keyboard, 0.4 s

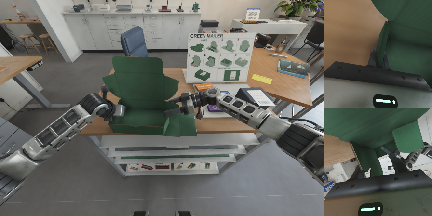R 27 406 384, -93 35 1, -7 -15 -99, 67. L -212 444 375, 3 85 53, 100 0 -6, 9. Base. Head 0 47. Camera 1328, 0 73 68, 100 0 0

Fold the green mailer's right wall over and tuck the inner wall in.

R> d14 f11 s23 i7 e4 l5 x24 L> x9
